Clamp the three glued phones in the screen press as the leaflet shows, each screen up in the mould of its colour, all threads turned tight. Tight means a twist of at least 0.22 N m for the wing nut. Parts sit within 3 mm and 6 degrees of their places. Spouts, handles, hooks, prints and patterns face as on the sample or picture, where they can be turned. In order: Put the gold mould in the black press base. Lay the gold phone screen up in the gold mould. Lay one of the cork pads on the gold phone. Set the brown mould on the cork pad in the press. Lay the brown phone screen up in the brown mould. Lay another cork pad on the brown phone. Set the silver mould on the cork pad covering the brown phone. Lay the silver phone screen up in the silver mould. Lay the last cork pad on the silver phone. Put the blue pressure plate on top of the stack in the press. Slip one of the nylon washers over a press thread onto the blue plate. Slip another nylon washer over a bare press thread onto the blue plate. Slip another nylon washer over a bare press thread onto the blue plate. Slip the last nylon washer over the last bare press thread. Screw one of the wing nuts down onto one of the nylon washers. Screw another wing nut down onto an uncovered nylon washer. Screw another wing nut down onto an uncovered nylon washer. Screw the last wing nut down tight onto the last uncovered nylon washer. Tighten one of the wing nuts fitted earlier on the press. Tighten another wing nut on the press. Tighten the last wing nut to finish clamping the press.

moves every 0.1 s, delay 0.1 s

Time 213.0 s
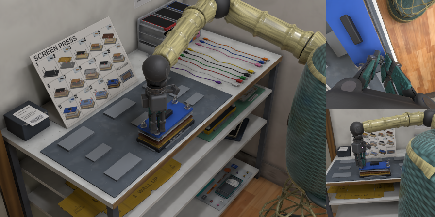C537 R492752564500600500501500400015e551684667

R500500500500552500500e503485496
R500499499500551500500e503485496
R500499499500551500503
R500500499500551500500e503485495
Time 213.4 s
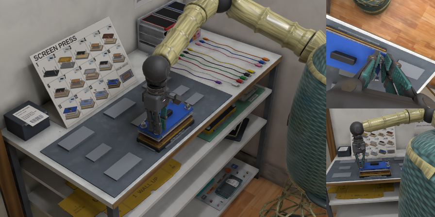C537 R492752564500600500430500428017e552677665

R501500500500551500500
R500500500500551500500e504483494
R500499500500551500500
R501500499500551500500e504482492
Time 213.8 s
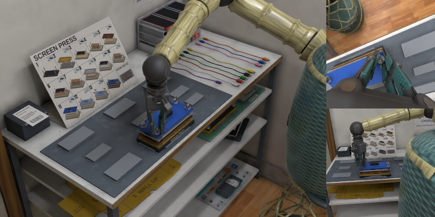C537 R492752563500600500400500498018e554670663

R501500500500552500497
R501500500500553500500e506479490
R501499499500553500500e506480489
R501499499500553499500
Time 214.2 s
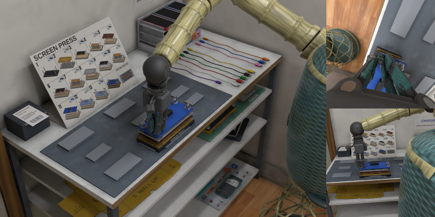C537 R492752563500600500429500571016e557661658

R500499500500553499500e506477486
R500499500500554500500e507477486
R500500500500554500500e508476483
R501500499500555500500e509475480
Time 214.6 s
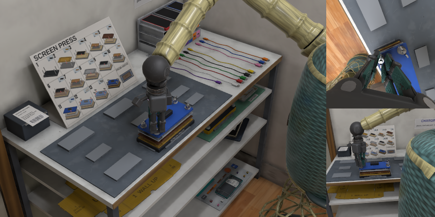C537 R492752563501600500513500599016e560650651

R500499499500556500500e510474478
R500499499500556500500e510473476
R500499499500556500500e511473473
R500499500500557500500e512473470
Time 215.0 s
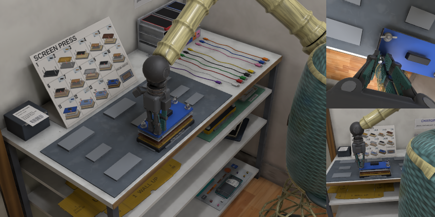C537 R492752563501600500577500563016e564638641

R500499500501558500500e513474467
R500500500501559501500
R501500500500554501500e513477465
R501499500500542500500
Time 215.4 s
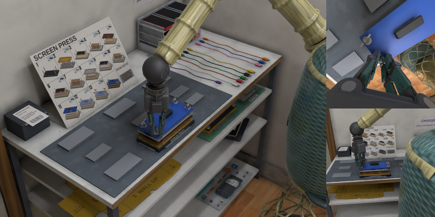C537 R492752562500600500598500482016e570627625

R500499501500528500500
R501500500500514500500
hold
R500500500
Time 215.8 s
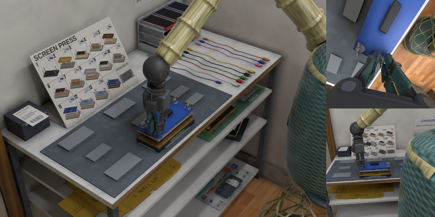C537 R492752563501600500590499457015e572624619

hold
R500499500500495500517e499503507
R501496500500484500500e497506515
R500494500500470500500e495510524
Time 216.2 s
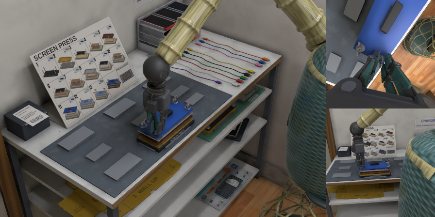C537 R493752563501600500594499467015e571626622

R500493500500455500500e491516533
R500494499500445500500e488522537
R500497500500442500500e487525536
R500499500500442500500e487528533
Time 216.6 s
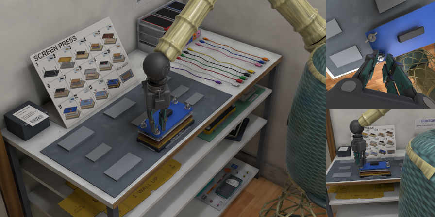C537 R492749563500600500590500543033e567634638

R500500499500443499500
R500500499500444499500e488528526
R500500499500445500500e488528526
R500501501500445500500
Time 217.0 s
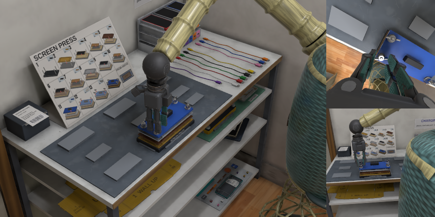C537 R492749563500600500515500599032e562647650

R500501500500446500500e491526519
R500500499500447500500
R500500500500446500500e492526516
R500500500500448500500
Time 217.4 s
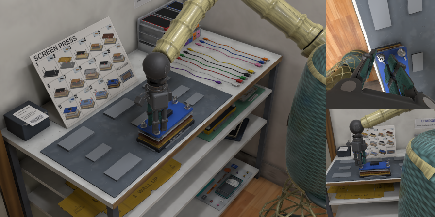C537 R492749563500600500446500584032e558658657

R500506500500466500500e493518508
R500510499500488500484
R500508499500516500500
R501504500500540500500e504485490
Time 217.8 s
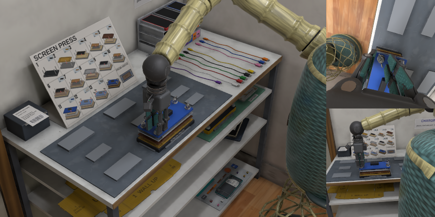C537 R492752563500600500437500578017e556661659

R501500499500551500500e506480488
R501500499500553500500
R500499499500554500500e508475483
R501499499500555500500
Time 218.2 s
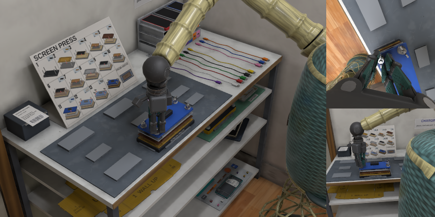C537 R492752563501600500514500599017e559651652

R500500500500556500500e509475480
R500499500500556500500
R500499499500556500500e511474475
R500499499500557500500
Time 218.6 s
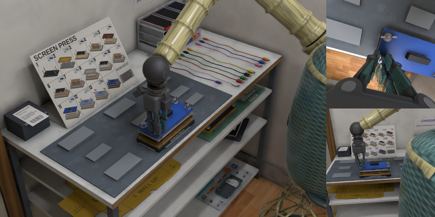C537 R492752563501600500584499554017e564640642

R500500500500558501500e513473469
R500499500500558501500
R500499501500554500500e512478466
R501499500500542500500
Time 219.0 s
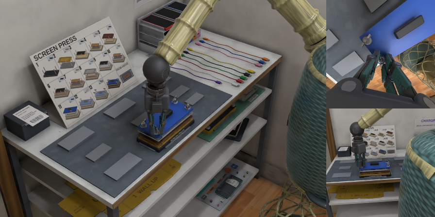C537 R492752563501600500597499475017e569628627

R501500500500528500500e507489481
R501500500500514500500
hold
hold
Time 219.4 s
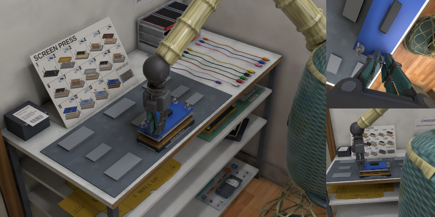C537 R492753563500600499590499457017e571625622

hold
R500497500500488500516
R500494499500474500500e495509520
R500493500500459500500e492515531
R500493500500448500500e489521536
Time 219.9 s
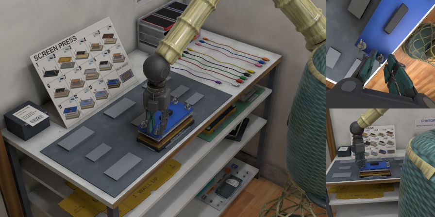C537 R492751562500600500599500483033e569629630

R500496500500443499500e488525536
R500499500500443499500e487528533
R500500500500443500500e487528530
R500500500500443500500e488528527
